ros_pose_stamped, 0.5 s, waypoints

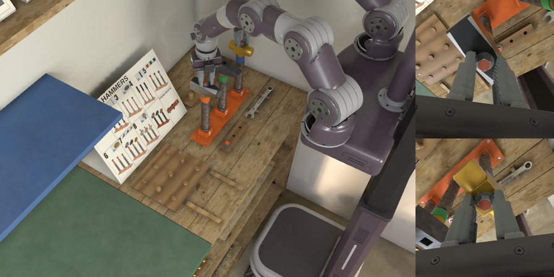R 526 -214 295, 0 0 -100, -48 -88 0, 25. L 527 36 295, 0 0 -100, -70 -72 0, 25. Base. Camera -85 1026 1452, 32 -53 -79, -85 -53 1
right_pose: {position: {x: 0.5260, y: -0.2135, z: 0.2950}, orientation: {x: 0.968, y: -0.249, z: -0.002, w: 0.001}}
right_gripper: {position: 0.0253}
left_pose: {position: {x: 0.5266, y: 0.0363, z: 0.2954}, orientation: {x: -0.927, y: 0.376, z: -0.002, w: 0.000}}
left_gripper: {position: 0.0252}
base: {forward: 0.0000, left: 0.0000, turn_left: 0.000}

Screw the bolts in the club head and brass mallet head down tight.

right_pose: {position: {x: 0.5267, y: -0.2133, z: 0.2954}, orientation: {x: 0.989, y: -0.145, z: -0.003, w: 0.001}}
right_gripper: {position: 0.0133}
left_pose: {position: {x: 0.5259, y: 0.0367, z: 0.2956}, orientation: {x: -0.961, y: 0.275, z: 0.000, w: 0.001}}
left_gripper: {position: 0.0138}
base: {forward: 0.0000, left: -0.0001, turn_left: 0.000}
